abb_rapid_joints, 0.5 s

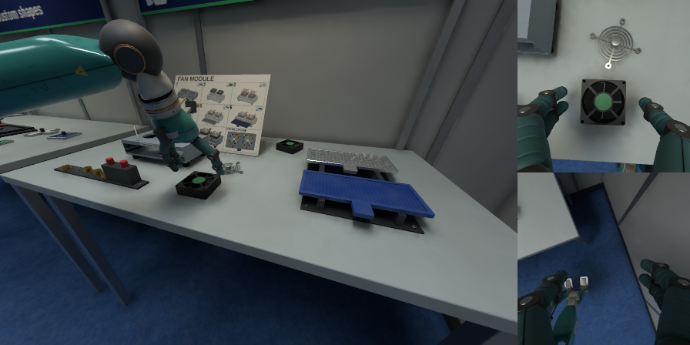R joints 42 90 -17 136 -95 92 -31, 366 -332 194, 25 -7 -96, -5 -100 6, 103, tips 0 -61 146, 12 60 146, -12 60 146. L joints 17 65 -6 126 -131 90 -35, 412 385 62, 36 11 -93, 29 -96 0, 103, tips 0 60 146, 12 -60 147, -12 -60 147. Torso joints 468. Base. Head 34 28. Camera 183 51 245, 73 49 -47, 56 -83 0
T_ROB_R: MoveAbsJ [41.6,90.3,-16.5,135.9,-95.4,92.2,-30.5], vmax, fine, tool0;
T_ROB_R: g_MoveTo 103.5;
T_ROB_R: Set_thumb [0.0,-61.0,145.5];
T_ROB_R: Set_index [11.5,59.6,146.4];
T_ROB_R: Set_middle [-11.5,59.6,146.4];
T_ROB_L: MoveAbsJ [16.6,64.8,-6.5,125.7,-130.6,90.5,-34.7], vmax, fine, tool0;
T_ROB_L: g_MoveTo 102.9;
T_ROB_L: Set_thumb [0.0,60.3,145.7];
T_ROB_L: Set_index [11.5,-59.5,146.8];
T_ROB_L: Set_middle [-11.5,-59.7,146.9];
Set_torso [468.0];
Set_base [0.0,0.0,0.0];
Set_head [33.9,28.1];

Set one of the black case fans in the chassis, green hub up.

T_ROB_R: MoveAbsJ [41.7,90.3,-16.5,135.9,-95.4,92.2,-30.5], vmax, fine, tool0;
T_ROB_R: g_MoveTo 104.3;
T_ROB_R: Set_thumb [0.0,-61.1,145.8];
T_ROB_R: Set_index [11.5,60.4,147.1];
T_ROB_R: Set_middle [-11.5,60.4,147.1];
T_ROB_L: MoveAbsJ [15.3,64.0,-7.8,125.7,-132.9,89.2,-34.1], vmax, fine, tool0;
T_ROB_L: g_MoveTo 99.2;
T_ROB_L: Set_thumb [0.0,55.6,146.0];
T_ROB_L: Set_index [11.5,-58.1,147.0];
T_ROB_L: Set_middle [-11.5,-58.2,147.1];
